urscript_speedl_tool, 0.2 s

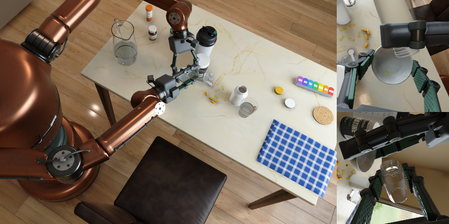R 161 1002 643, 76 19 62, -14 -89 44, 44. L 141 1061 672, 22 85 -48, -91 0 -42, 82. Camera 1209, 5 91 42, 100 -6 0

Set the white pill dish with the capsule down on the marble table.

speedl(in_tool([-0.051, -0.044, 0.002, 0.30, -0.26, 1.05]), a=5) # right
rq_move(180) # right
speedl(in_tool([0.000, 0.000, 0.000, 0.00, 0.00, 0.00]), a=5) # left
rq_move(114) # left
